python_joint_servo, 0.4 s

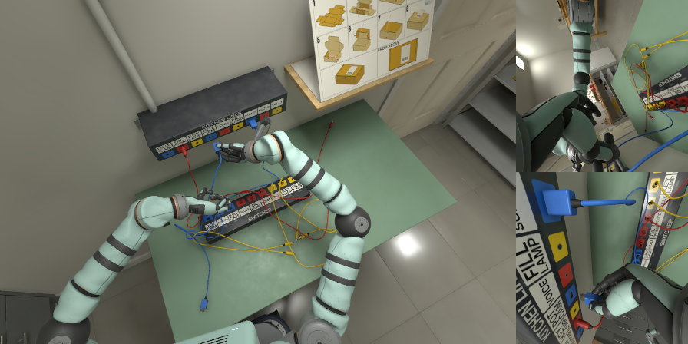R joints 119 76 -68 77 -82 74 -35, 694 -203 1146, 68 73 0, -2 2 -100, 7, tips 13 28 104, 20 46 106, 3 49 105. L joints 141 42 -95 74 -19 47 42, 570 -148 1118, 56 -66 -50, 77 64 0, 21, tips 14 -16 90, 14 -62 91, 5 -37 62. Torso joints 105. Base. Camera 247 -141 1806, 43 -18 -88, -43 -90 -3
right.servo_j([2.076, 1.328, -1.187, 1.348, -1.424, 1.286, -0.611])
right.gripper.move(0.007)
right.move_thumb(0.013, 0.028, 0.104)
right.move_index(0.020, 0.046, 0.106)
right.move_middle(0.003, 0.049, 0.105)
left.servo_j([2.456, 0.729, -1.654, 1.298, -0.329, 0.816, 0.738])
left.gripper.move(0.021)
left.move_thumb(0.014, -0.016, 0.090)
left.move_index(0.014, -0.062, 0.091)
left.move_middle(0.005, -0.037, 0.062)
torso.move(0.105)
base.move(0.000, 0.000, 0.000)

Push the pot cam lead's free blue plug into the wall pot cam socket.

right.servo_j([2.077, 1.326, -1.187, 1.353, -1.427, 1.283, -0.602])
right.gripper.move(0.000)
right.move_thumb(0.014, 0.046, 0.098)
right.move_index(0.017, 0.034, 0.100)
right.move_middle(0.003, 0.042, 0.102)
left.servo_j([2.457, 0.738, -1.654, 1.306, -0.330, 0.817, 0.738])
left.move_thumb(0.014, -0.015, 0.090)
left.move_index(0.013, -0.062, 0.091)
